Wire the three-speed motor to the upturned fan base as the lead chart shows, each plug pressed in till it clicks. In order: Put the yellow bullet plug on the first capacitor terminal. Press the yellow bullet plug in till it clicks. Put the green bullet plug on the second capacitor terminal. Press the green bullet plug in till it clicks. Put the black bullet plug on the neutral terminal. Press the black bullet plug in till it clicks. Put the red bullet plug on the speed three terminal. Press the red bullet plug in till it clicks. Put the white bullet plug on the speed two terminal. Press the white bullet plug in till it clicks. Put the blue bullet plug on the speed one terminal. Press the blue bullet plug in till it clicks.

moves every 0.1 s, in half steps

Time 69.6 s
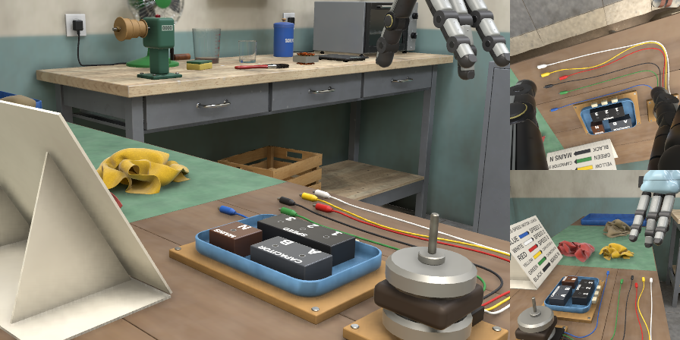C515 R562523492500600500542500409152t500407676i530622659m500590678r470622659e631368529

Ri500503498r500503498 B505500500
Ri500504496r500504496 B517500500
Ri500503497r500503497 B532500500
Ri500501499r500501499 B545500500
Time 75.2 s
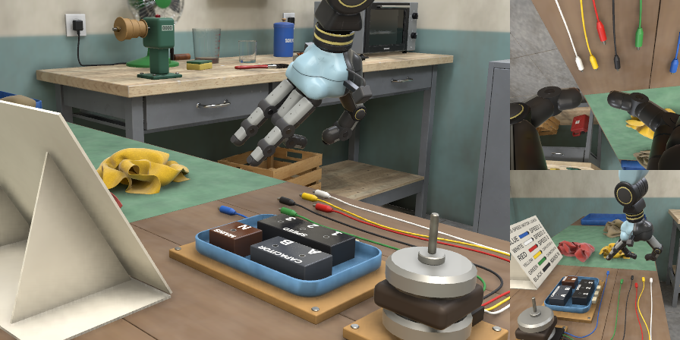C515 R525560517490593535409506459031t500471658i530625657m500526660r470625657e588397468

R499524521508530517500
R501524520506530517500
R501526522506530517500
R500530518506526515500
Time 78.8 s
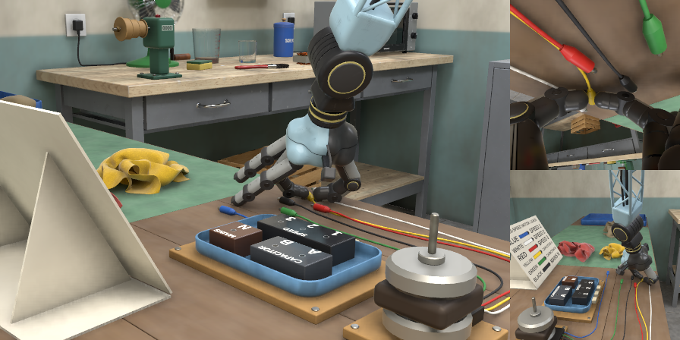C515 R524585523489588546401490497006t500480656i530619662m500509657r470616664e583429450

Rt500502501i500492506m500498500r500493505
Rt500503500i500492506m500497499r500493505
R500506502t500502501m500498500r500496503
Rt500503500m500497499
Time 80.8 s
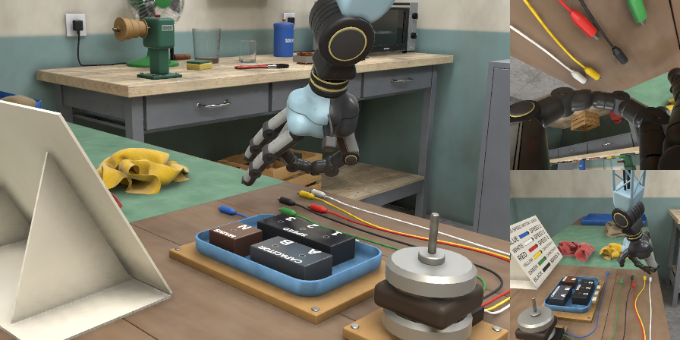C515 R524573523489588546401490497000t500486657i530600674m500504658r470600673e586419451

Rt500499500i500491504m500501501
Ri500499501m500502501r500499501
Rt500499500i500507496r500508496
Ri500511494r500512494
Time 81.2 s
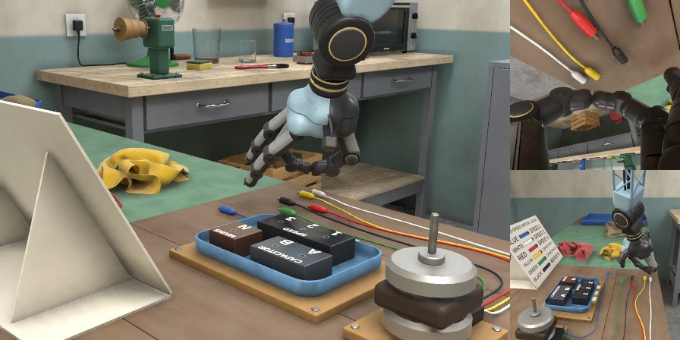C515 R524573523489588546401490497000t500485657i530599674m500506659r470599674e586419451

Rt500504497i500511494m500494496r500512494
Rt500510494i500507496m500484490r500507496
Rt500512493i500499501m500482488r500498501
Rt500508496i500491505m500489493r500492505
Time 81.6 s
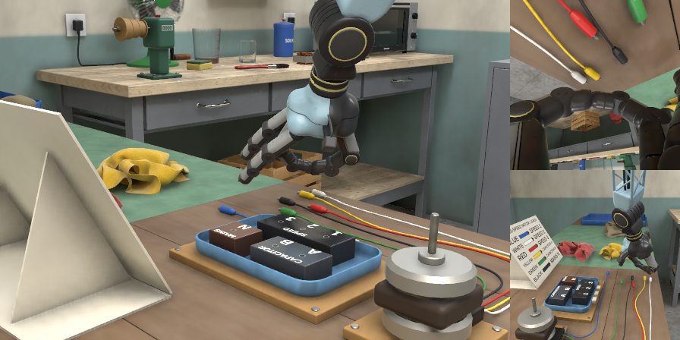C515 R524573523489588546401490497000t500486656i530606671m500504657r470605671e586419451

Rt500505497i500495503m500493495r500496503
Rt500496499i500508495m500506499r500508495
Rt500488502i500516490m500518503r500520486
Rt500486503i500519486m500521504r500520486
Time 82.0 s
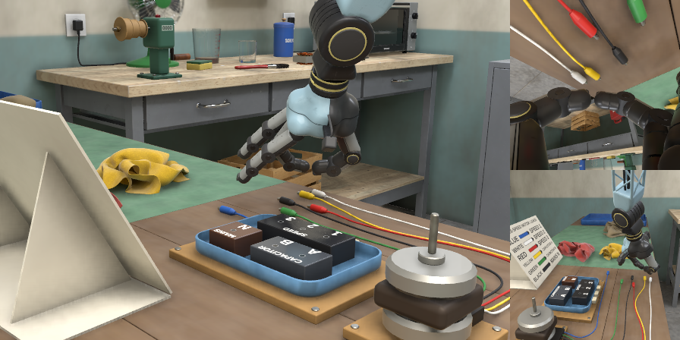C515 R524573523489588546401490497010t500481656i530613666m500514658r470615665e586419451

Rt500490502i500515489m500516503r500514489
Rm500507501
Rt500499500m500501500
Rm500499500r500503497
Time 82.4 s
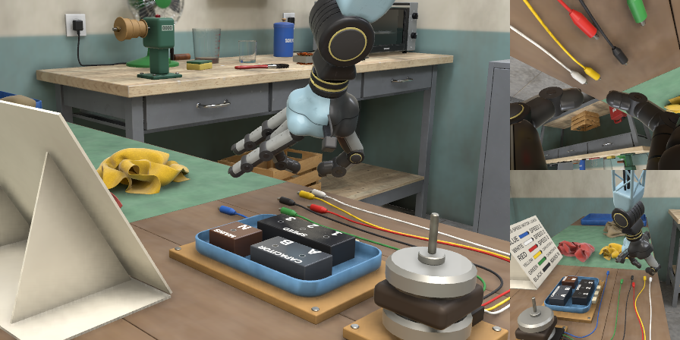C515 R524573523489588546401490497027t500474657i530625657m500524660r470622659e586419451

Rt500501500
Rm500499500
Rt500501500m500499500
Rt500501500
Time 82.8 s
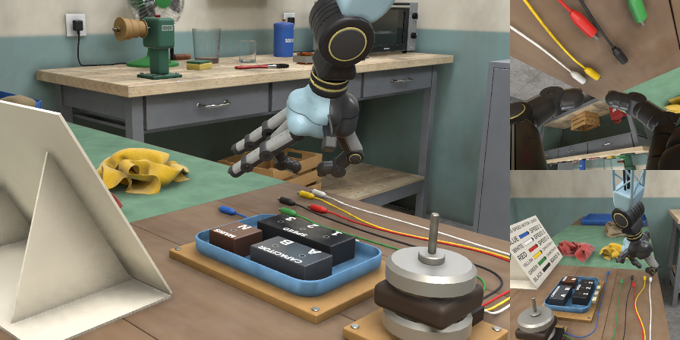C515 R524573523489588546401490497025t500474657i530625657m500523660r470622659e586419451

Rt500499500m500501500
R500492500500490500500t500497500m500504500
R500480500498476499500
R500470502498462499500
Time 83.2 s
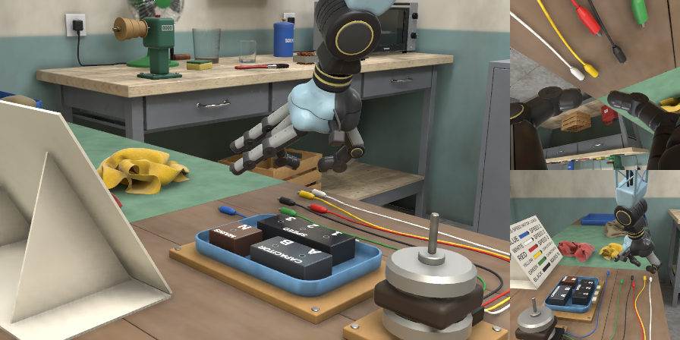C515 R523571523484588544402490485031t500472658i530625657m500526660r470622659e586416452

R499466502498452499500m500501500
R500464502497448497500
R499462504497448497500
R497462505497448497500
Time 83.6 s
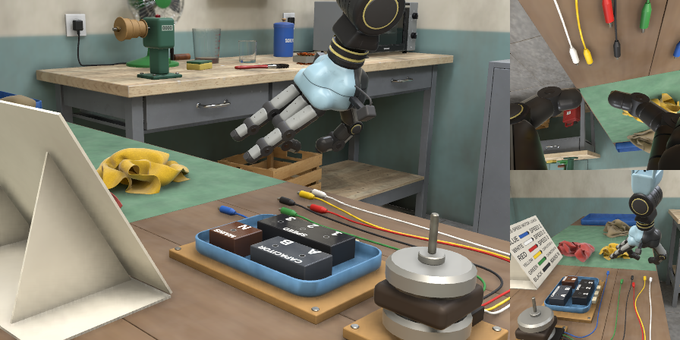C515 R523563523471589534415492448032t500472657i530625657m500527660r470622659e587402463

R497464505496448499500
R496476509496448499500
R493496514495446497500
R493516514495446497500
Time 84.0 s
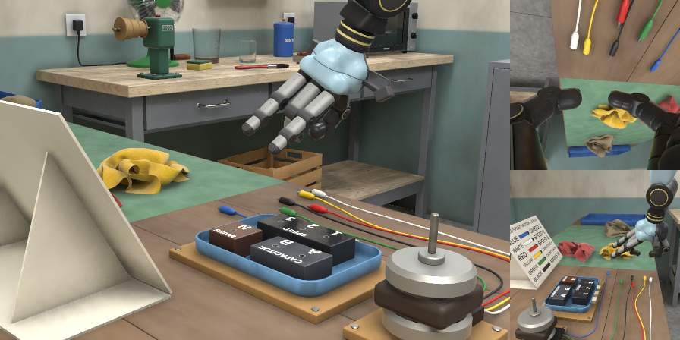C515 R521560525462591518442492419032t500472657i530625657m500527660r470622659e586392480

R494528510495448497500
R498536507495448497500
R499538504495446497500
R499540504495448497500
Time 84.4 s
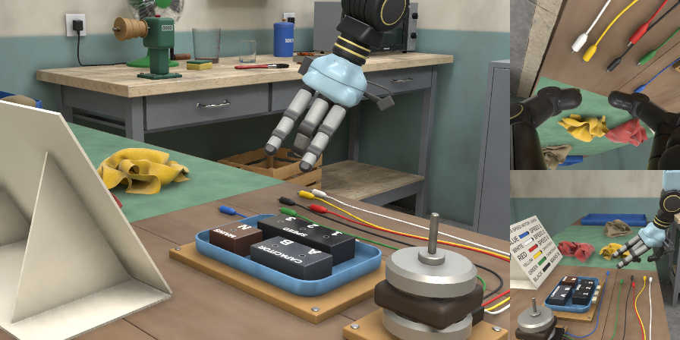C515 R521567525460592501478491403032t500472657i530625657m500527660r470622659e579394498

R499542504495452497500
R500540502497466497500
R500532502498484499500
R502520501
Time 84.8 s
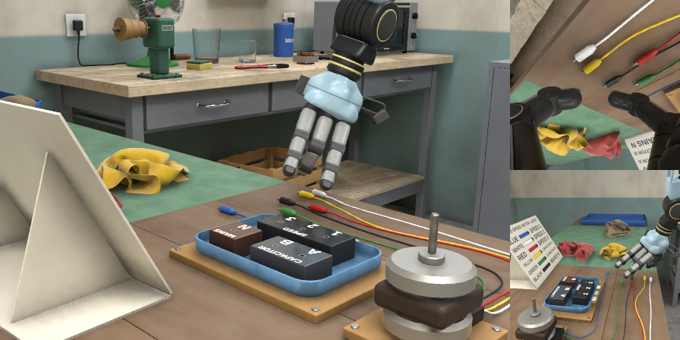C515 R521575526463592491498490401032t500472657i530625657m500527660r470622659e574399510

hold
hold
hold
R500502498
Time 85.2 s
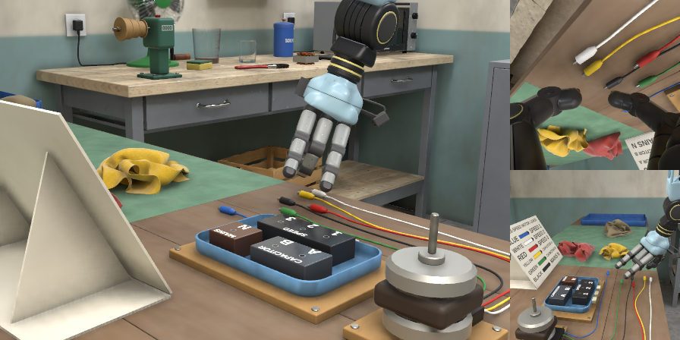C515 R521575526462592491498490401032t500472657i530625657m500527660r470622659e573400510

R500514500
R502526501
R502532501
R500532500
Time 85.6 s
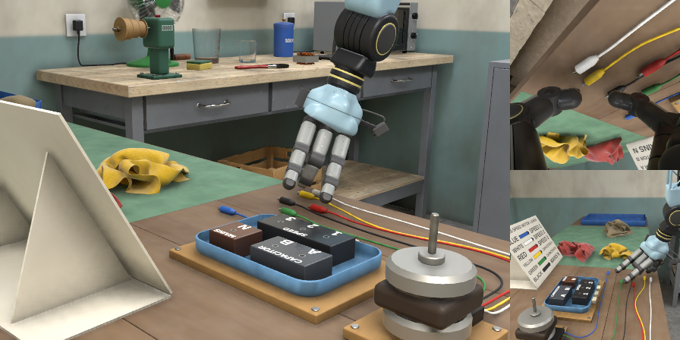C515 R521580526463592491498490401032t500472657i530625657m500527660r470622659e571405509

R500528500
R501522498
R501514496
R501508494t500502500m500498500r500503497
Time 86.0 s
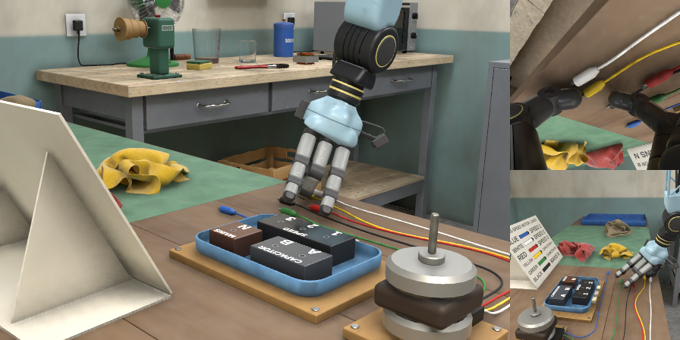C515 R521585525463592491498490401032t500472657i530625657m500527660r470622659e569409507

R502502489t500504500m500495500
R501500485t500504499i500498502m500493498r500501499
R499500486t500510496i500494505m500485493r500499501
R495500487t500515493i500493506m500478487r500495504
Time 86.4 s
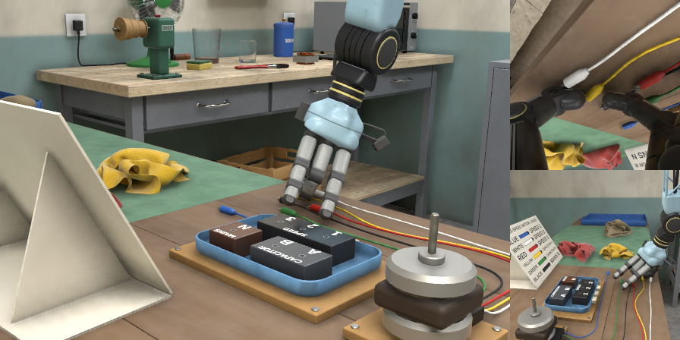C515 R521585523462592491498490401014t500478656i530621660m500516656r470620661e569410505

R493500489t500498501i500502498m500503502r500504496
R491500490t500495503
R494500491t500493504m500515509
R495502495m500510506
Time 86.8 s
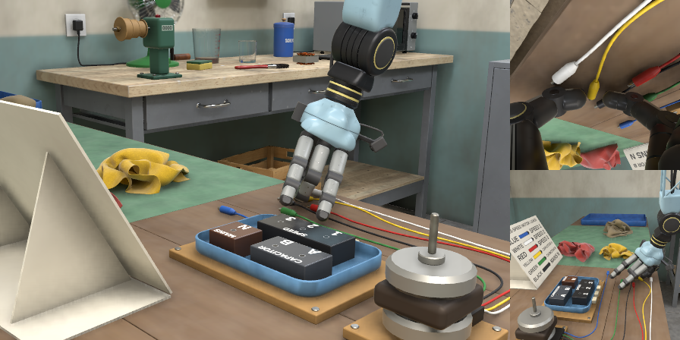C515 R520585521463592491498490401021t500477657i530624657m500521660r470624657e569410504

Rm500503502
Rm500499500
Rm500499499
Rm500499499
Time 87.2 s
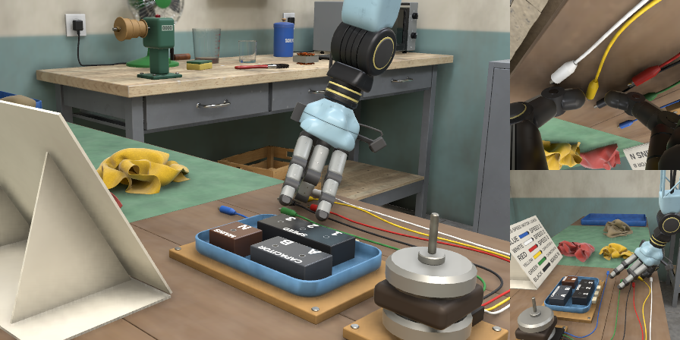C515 R519585521462592491498490401023t500476657i530625657m500522660r470624657e569410504

hold
hold
hold
hold
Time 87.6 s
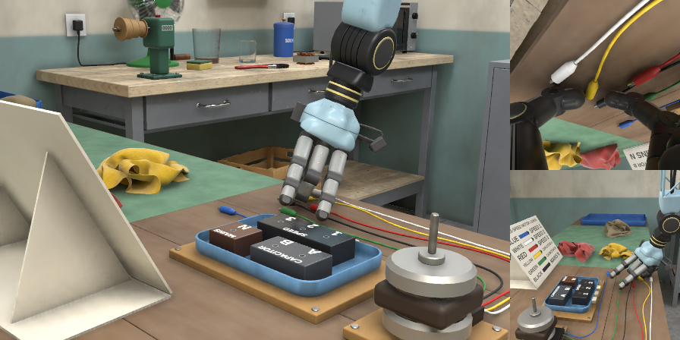C515 R519585521462592491498490401023t500476658i530625657m500522660r470624657e569410504

hold
hold
hold
hold
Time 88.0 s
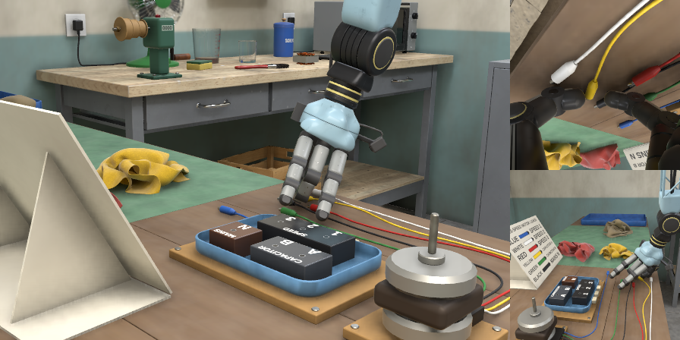C515 R519585521462592491498490401023t500476658i530625657m500522660r470624657e569410504

hold
hold
hold
hold
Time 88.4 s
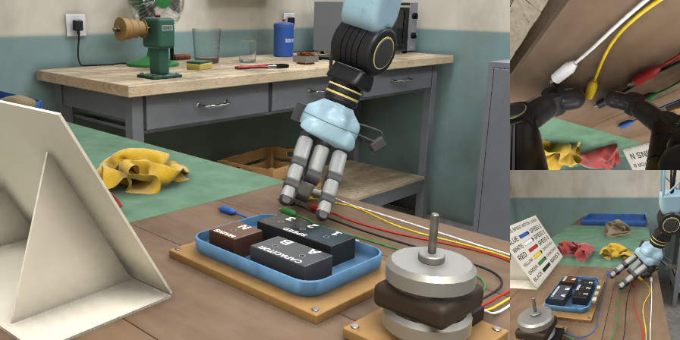C515 R519585521462592491498490401023t500476658i530625657m500522660r470624657e569410504

hold
hold
R508500498499500506500
R514498497500498510500
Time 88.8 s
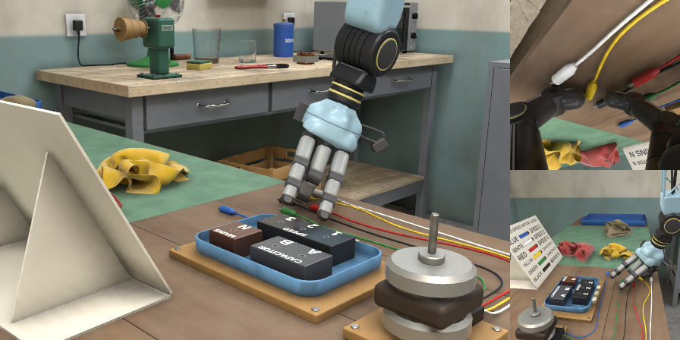C515 R520585520460591491498489401023t500476658i530625657m500522660r470624657e569410502

R517498496501498512500
R515500501499500515500
R509506504
R504510501
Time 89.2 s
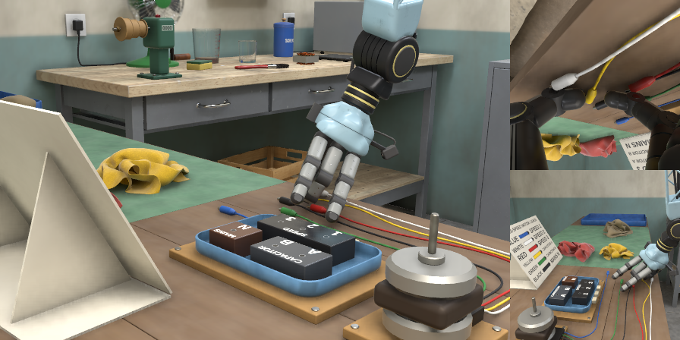C515 R523585520454588491499489401022t500476657i530625657m500522660r470624657e569414494

hold
R500506498
Rt500502501m500497500
R501506498500500500500t500503501m500495500
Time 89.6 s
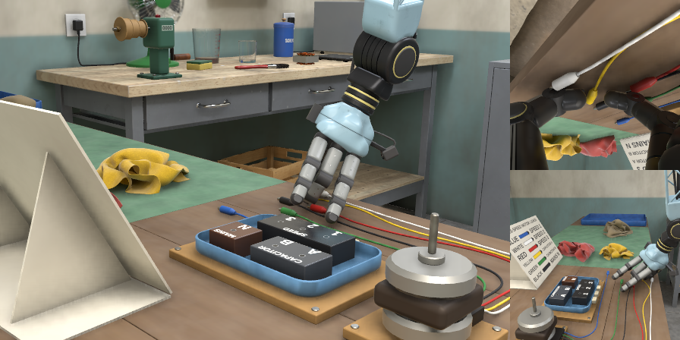C515 R523585521453588491499490401020t500477656i530625657m500521660r470624657e569414494

Rm500495500
Rt500503501m500495500
Rm500495500
Rt500502501m500495500
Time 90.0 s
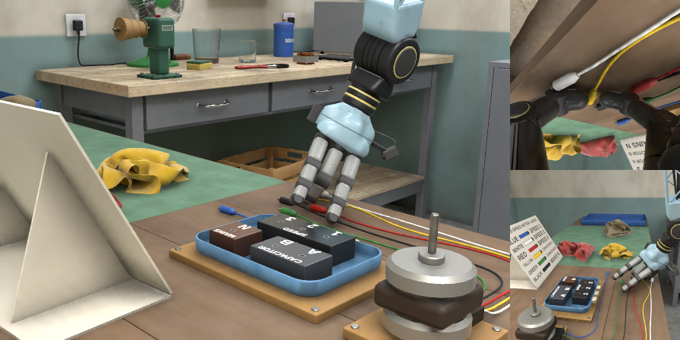C515 R523585521453588492500490400011t500480657i530625657m500514660r470624657e569414493

Rt500503501m500495500
Rt500503501m500495500
Rt500500501m500499500
Ri500499501m500497498r500499501
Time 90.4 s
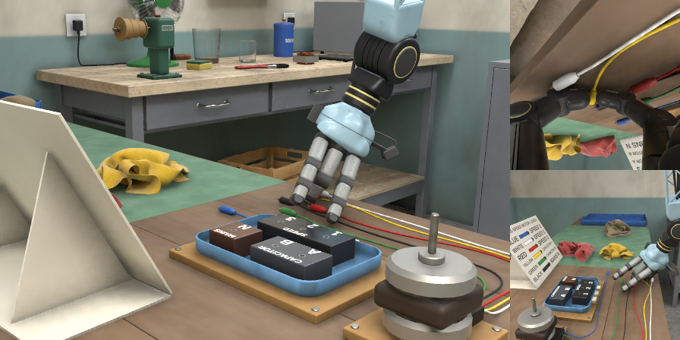C515 R523585521453588492500490400006t500482657i530625657m500511660r470624657e569414493

Rt500501499i500494505m500495497r500494505
Rt500503499i500493506m500493497r500493506
Rt500504499i500492506r500492506
Ri500492506m500494497r500492506
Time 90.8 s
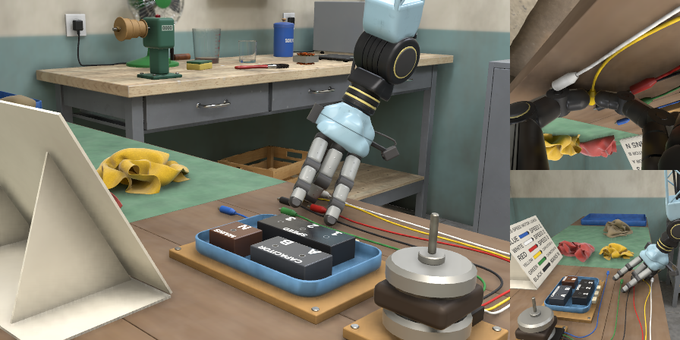C515 R523585520453588491500490401005t500481657i530618662m500510660r470617663e569414493

Rt500505498i500492506m500493496r500492506
Rt500506498i500492506m500492496r500492505
Rr500492505
R498500499t500507497i500492506m500490495r500492505
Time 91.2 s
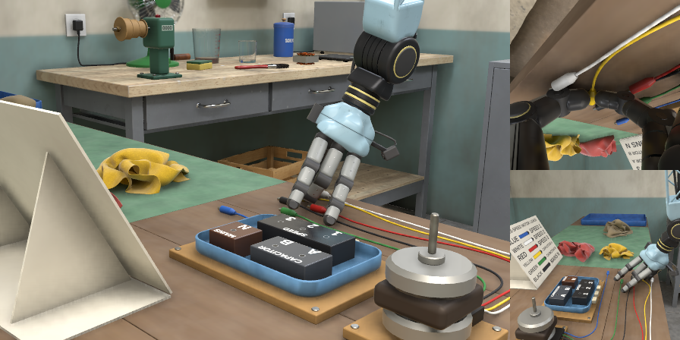C515 R523585520453588491500489401005t500482657i530616664m500510660r470607670e569414494

R498490499t500508497m500489494r500496503
R498478500m500488493r500500501
R500470500t500509496i500497502m500487493r500502498
R500468498t500510495i500499500m500486492r500501499
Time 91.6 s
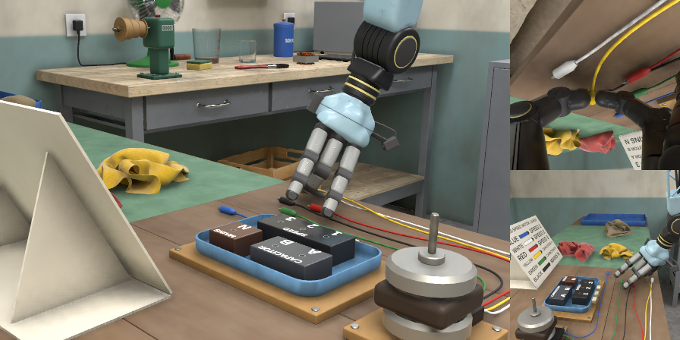C515 R523580520453588491500489401004t500482658i530609669m500510660r470605671e571410494

R500468498t500509495i500497502m500487493r500498501
R500470500i500494503r500493504
R500474500i500492504r500492504
R500484500
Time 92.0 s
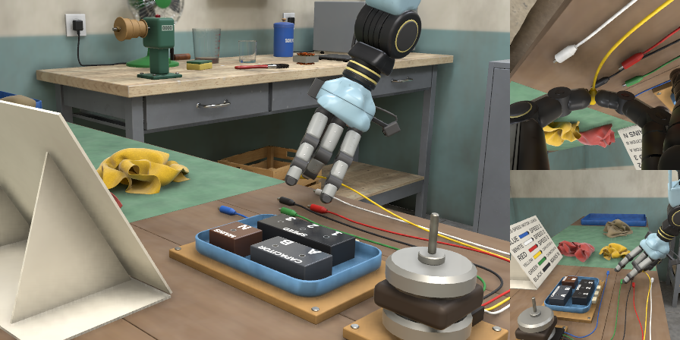C515 R523574520453588491499490401004t500483658i530602673m500510661r470599674e574404495

R500494500i500493504r500495502
Ri500494503
hold
hold
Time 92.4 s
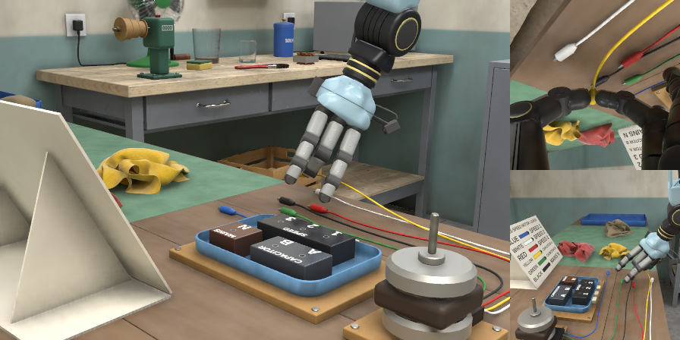C515 R523574520453588491499490401004t500483658i530596676m500510661r470596675e574403496

R500488490500506498500
R498474476499514494500
R494460452499526488500t500509495i500499500m500486492r500499501
R492456432497538480500
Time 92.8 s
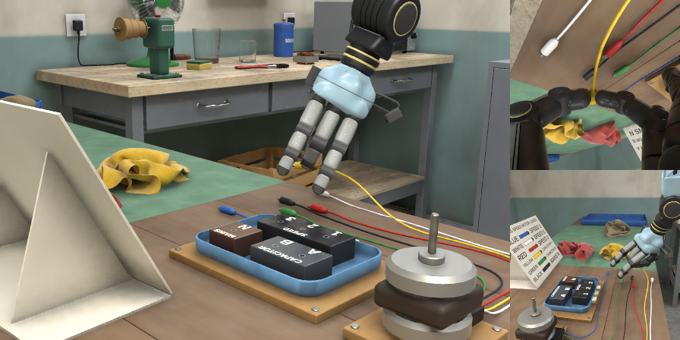C515 R522568513458591496485489402004t500483658i530595676m500510661r470595676e578397494

R490458418496542474500t500511494m500483490
R490464416497538470500t500513492m500480487
R489472420494532468500t500515491m500477485
R488478425490530467500t500516489m500475483e487498581
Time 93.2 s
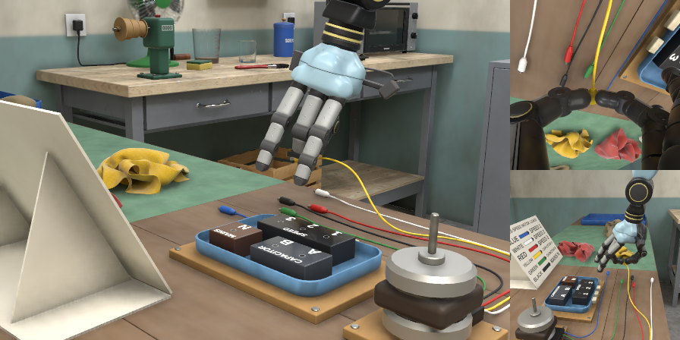C515 R520561496478597502457492410004t500483658i530595676m500510661r470595676e583388500

R489484429486528466500t500517489m500475482e477516582
R489488422479526464500m500474481e470534588
R489490420472524462500e463550593
R490490426468522461500
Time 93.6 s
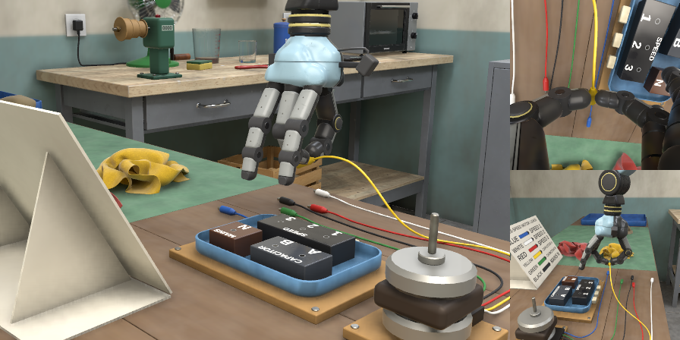C515 R519558479503599490438494421004t500483658i530595676m500510661r470595676e577394515

R489492431464522463500
R490496434461524466500
R491498438459524469500
R492500442457524469500
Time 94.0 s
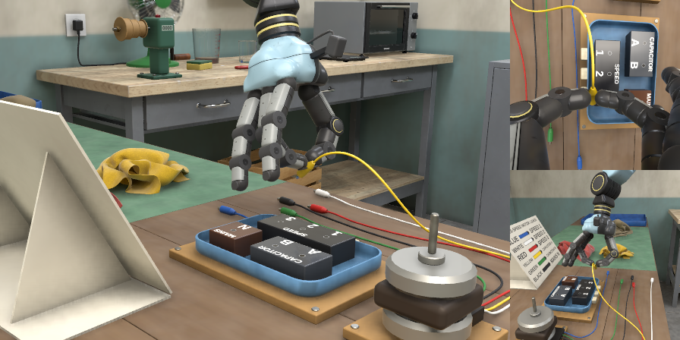C515 R518557464522590462424492435004t500483658i530595676m500510661r470595676e570408531

R490502443456524472500
R491504447456526474500
R492504449456528474500
R492506450457528475500
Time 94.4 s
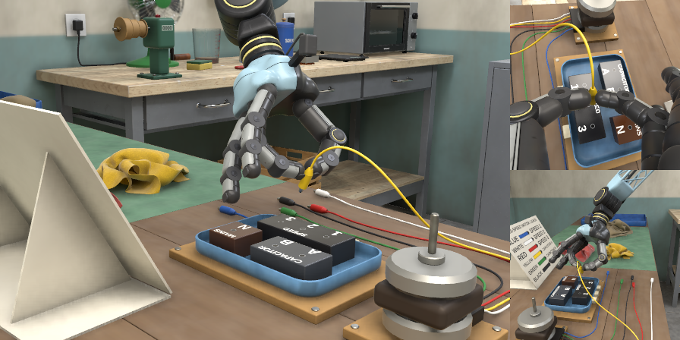C515 R516557451528569434412491453004t500483658i530595676m500510661r470595676e565428546

R492508450457528477500
R494510448457530477500
R493512444462528480500
R492520440474520486500
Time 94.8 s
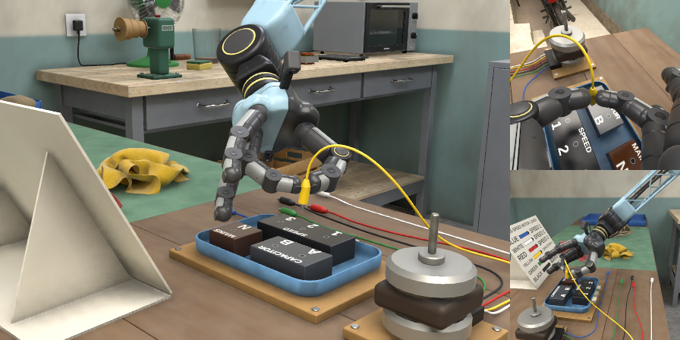C515 R515558439523545414404495472004t500483658i530595676m500510661r470595676e564450558

R493524444486512493500
R496522460
R498514482
R499508496t500517488m500475483r500499500
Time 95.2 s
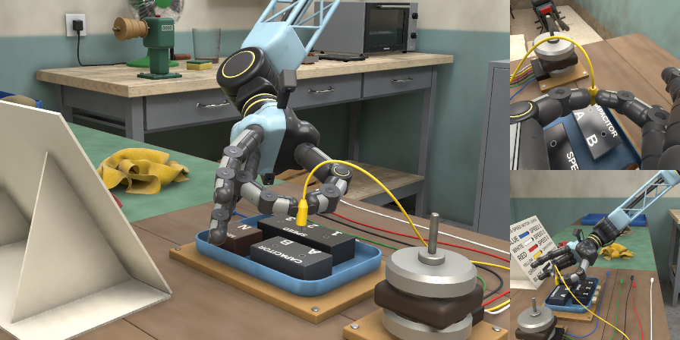C515 R514562432521541411403496476004t500483658i530595676m500510661r470595676e563459556

Rt500514491i500497501m500480488r500497501
Rt500510493i500495502m500485491r500495502
Rt500509494i500497502m500488493r500498501
R500504500498500499500i500500501r500501500
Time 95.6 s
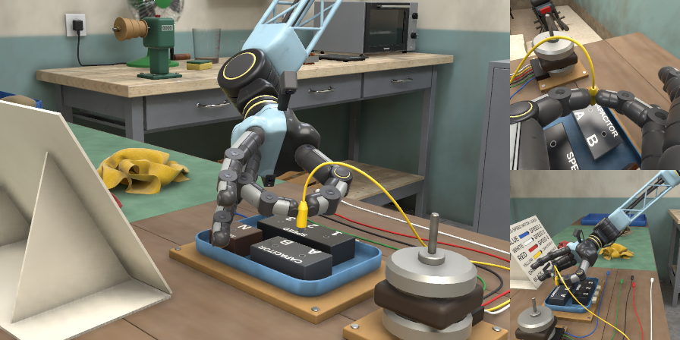C515 R514562432520541411403496476004t500483658i530591678m500510661r470591678e563460556

R500512502491500498500i500502499r500502499
R500518502487500497500
R500518502i500502499m500486492r500502499
R500514500m500487493
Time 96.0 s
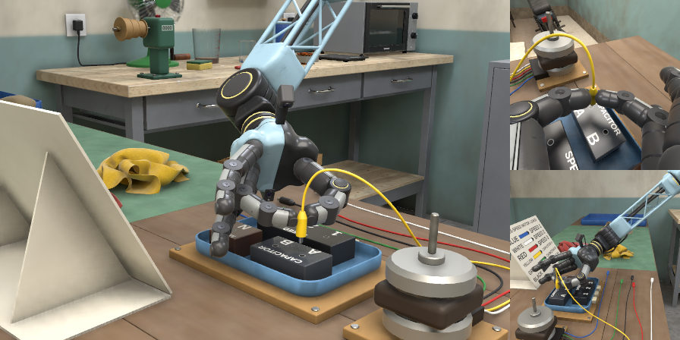C515 R514566432521535409403496476004t500483658i530594676m500510661r470593677e563467557

R501512498
R501512498
R501510498
R501506498
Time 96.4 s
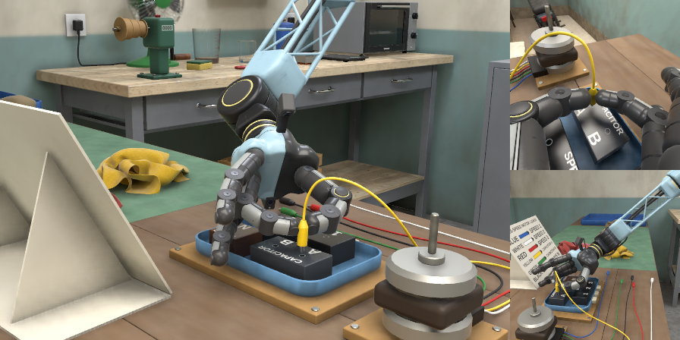C515 R514568432521535409403496476004t500483658i530594676m500510661r470594677e563469556

R501506498
R500508500
R500510502
R499510502
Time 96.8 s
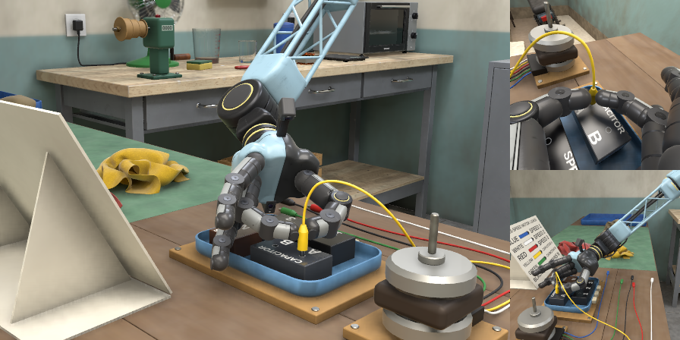C515 R514570432521535409403496476004t500483658i530594676m500510662r470594677e563471556

R499512504t500510494m500485491
Rt500512492m500482488
R500508502t500513491m500479486
Rt500515490m500477484
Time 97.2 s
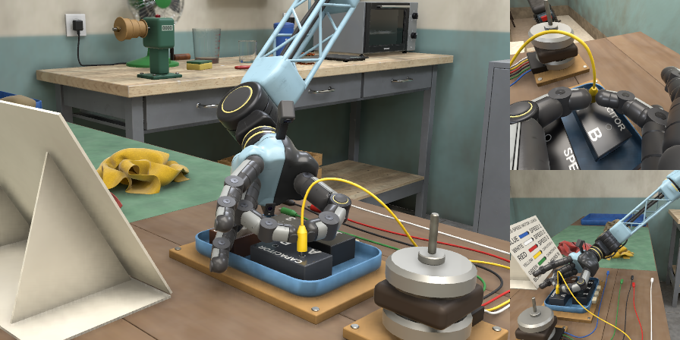C515 R514570432521535409403496476004t500483658i530594676m500511662r470594677e563471556

Rt500516489m500475482
R500506500t500517489m500473481
Rt500510494m500483490
R500504500502500501500t500502499m500497499
R500504500505500503500t500499500m500501500
